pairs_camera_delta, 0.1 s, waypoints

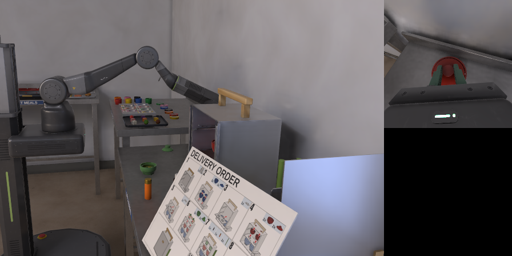R 201 55 1710, 52 59 61, 64 20 -74, 28. Base. Camera 1306, 3 -97 -24

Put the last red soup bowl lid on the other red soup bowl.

position x=+1 y=+5 z=+0 rotation rx=+0.0 ry=-0.1 rz=+0.1 grip=-27 | base forward=+1 left=+0 turn_left=+0.0
